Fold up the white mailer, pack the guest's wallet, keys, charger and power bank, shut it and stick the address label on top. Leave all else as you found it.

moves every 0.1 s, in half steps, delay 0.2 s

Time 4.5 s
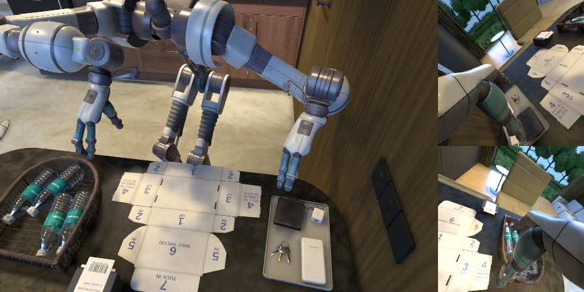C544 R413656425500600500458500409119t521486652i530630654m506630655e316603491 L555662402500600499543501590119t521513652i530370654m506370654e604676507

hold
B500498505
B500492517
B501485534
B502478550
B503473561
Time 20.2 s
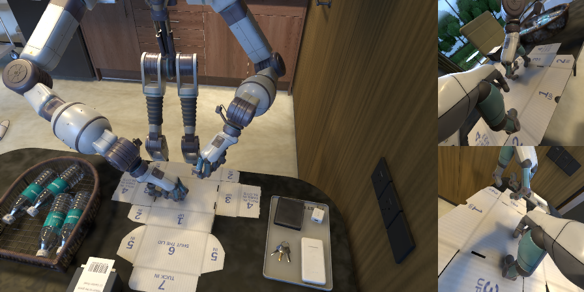C544 R456722418502600499598498479032t523522636i524595637m508555593e337638478 L494707438494599492560510580031t524478636i524406638m508446593e555674568

L478528556496464501500
L482542545498470500500
Rt500498501 L487556532498480500500
L491542514498490500500
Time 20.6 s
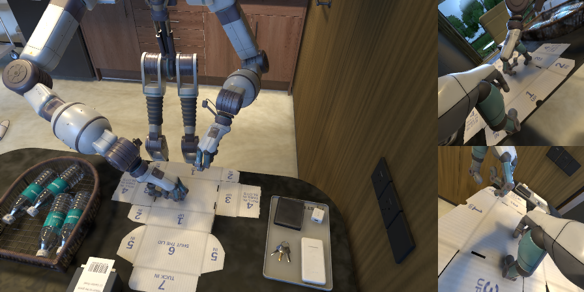C544 R456722418502600499598498479033t522522636i524595638m508555593e337638478 L490712451494599487536514592031t524478636i524406638m508446593e537681589

Rt500499501i498509503 L497518503500496498500
hold
hold
Rt501499501
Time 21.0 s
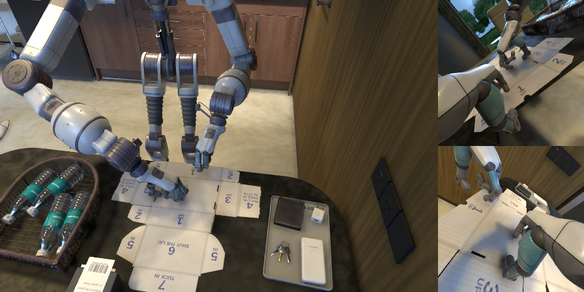C544 R456722418502600499598498479033t522522636i524595638m508555593e337638478 L488718454496599486529515594031t524478636i524406638m508446593e531682594

hold
L501504496
L503506493
hold
Rt501500501
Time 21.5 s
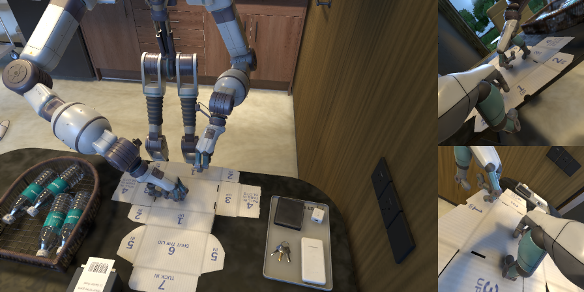C544 R456722418502600499598498479033t523522636i524595637m508555593e337638478 L488719454496599486529515594031t524478636i524406638m508446593e531682594

Rt502500501i498508504
hold
Ri498508503 L502506498
L502512498
L502518498500502502500
Ri498507503 L501522496
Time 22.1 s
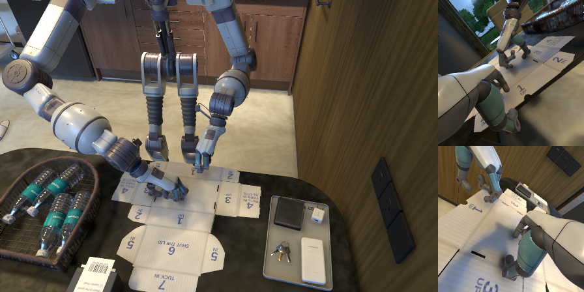C544 R456722418502600499598498479032t523522636i524595638m508555593e337638478 L489720454496599486530515594031t524478636i524406638m508446593e531682594

Rt503500500 L501518494
L499510486
L498504480
Rt502499501 L497502476
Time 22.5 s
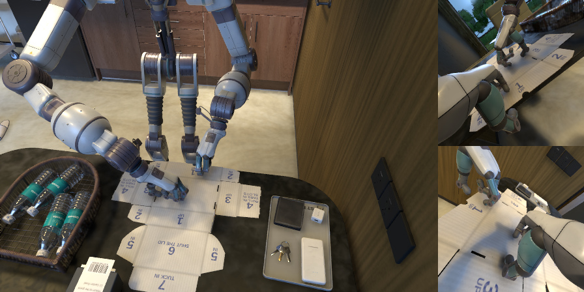C544 R456722418502600499598498479032t524523635i524595637m508555593e337638478 L489723452495599486530515594031t524478636i524406638m508446593e532682593

L498496480
Rt501499501 L499484488
L500472492
L502466489
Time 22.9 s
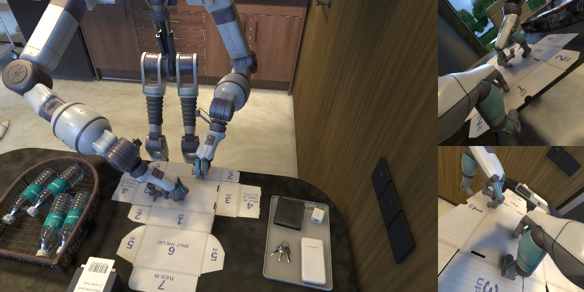C544 R456722418502600499598498479032t524523635i524595637m508555593e337638478 L488721449495599486530515594033t524479636i524406638m508446593e532683589

Ri498507503 L499462480502500500500t500498499
Rt500499501 L497458470503500497500e496510456
L493458459505500497500e494514438
Ri498506504 L490464445510500498500t501496498e494514417
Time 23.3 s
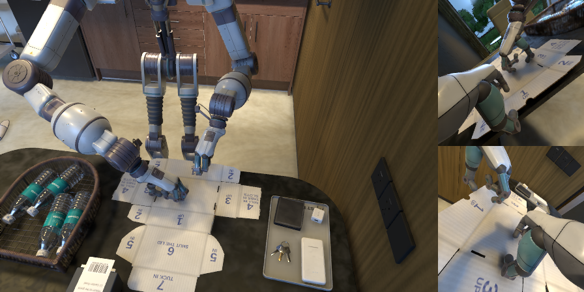C544 R457722417502600499598498479032t525523636i524595637m508555593e337638478 L488714447496599487530514594034t523480637i524406638m508446593e532684584

Rt499498501i499505504 L488476437512500497500e491514406
L488488429510500498500t501495498e487512407
Ri499504503 L488506429509500496500t501496498e484510411
L488524427509500496500t501496499e479508419
